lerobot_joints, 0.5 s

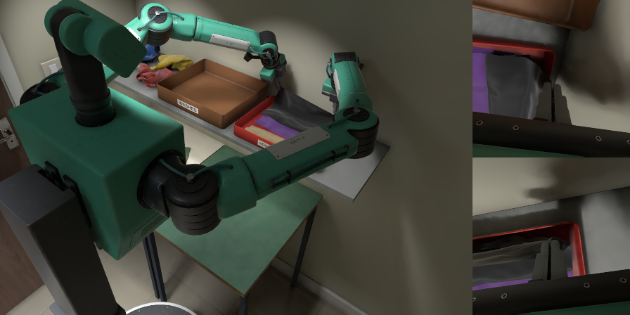R joints 97 28 -98 59 -90 75 -148, 823 -250 1263, 27 0 -96, 0 -100 -1, 2. L joints 108 3 -123 56 -73 55 -38, 822 -1 1270, 42 -8 -91, 91 4 42, 2. Torso joints 874. Base. Camera -263 -590 1960, 61 44 -66, 60 -80 3
{"right_j1.pos": 96.7, "right_j2.pos": 28.0, "right_j3.pos": -98.2, "right_j4.pos": 59.0, "right_j5.pos": -90.5, "right_j6.pos": 75.0, "right_j7.pos": -148.1, "right_grip.pos": 2, "left_j1.pos": 107.8, "left_j2.pos": 2.8, "left_j3.pos": -123.4, "left_j4.pos": 56.2, "left_j5.pos": -72.7, "left_j6.pos": 54.6, "left_j7.pos": -38.2, "left_grip.pos": 2, "t1.pos": 873.5, "forward.pos": 0.0, "left.pos": 0.0, "turn_left.pos": 0.0}

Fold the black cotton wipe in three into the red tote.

{"right_j1.pos": 96.3, "right_j2.pos": 29.5, "right_j3.pos": -98.4, "right_j4.pos": 62.1, "right_j5.pos": -91.7, "right_j6.pos": 73.1, "right_j7.pos": -146.5, "right_grip.pos": 0, "left_j1.pos": 107.4, "left_j2.pos": 2.7, "left_j3.pos": -124.6, "left_j4.pos": 57.0, "left_j5.pos": -74.5, "left_j6.pos": 52.7, "left_j7.pos": -36.0, "left_grip.pos": 0, "t1.pos": 873.5, "forward.pos": -0.1, "left.pos": 0.0, "turn_left.pos": 0.0}
